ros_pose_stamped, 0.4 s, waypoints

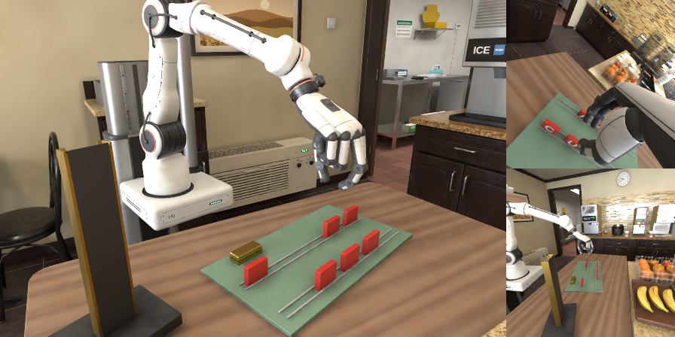R 631 156 146, -1 0 -100, 99 10 -1, 33, tips 21 39 177, 33 94 178, 9 94 178, -14 57 94, -31 56 84. Camera 1095 -450 421, -74 59 -32, 62 78 -2
pose: {position: {x: 0.6310, y: 0.1564, z: 0.1464}, orientation: {x: -0.669, y: -0.743, z: 0.005, w: 0.002}}
gripper: {position: 0.0335}
thumb: {thumb_x: 0.0212, thumb_y: 0.0390, thumb_z: 0.1766}
index: {index_x: 0.0333, index_y: 0.0937, index_z: 0.1782}
middle: {middle_x: 0.0089, middle_y: 0.0937, middle_z: 0.1782}
ring: {ring_x: -0.0144, ring_y: 0.0569, ring_z: 0.0940}
little: {little_x: -0.0307, little_y: 0.0556, little_z: 0.0842}

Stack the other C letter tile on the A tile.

pose: {position: {x: 0.6320, y: 0.2289, z: 0.0812}, orientation: {x: -0.676, y: -0.737, z: 0.001, w: 0.003}}
gripper: {position: 0.0333}
thumb: {thumb_x: 0.0214, thumb_y: 0.0386, thumb_z: 0.1766}
index: {index_x: 0.0331, index_y: 0.0934, index_z: 0.1782}
middle: {middle_x: 0.0088, middle_y: 0.0934, middle_z: 0.1782}
ring: {ring_x: -0.0144, ring_y: 0.0570, ring_z: 0.0940}
little: {little_x: -0.0305, little_y: 0.0556, little_z: 0.0841}
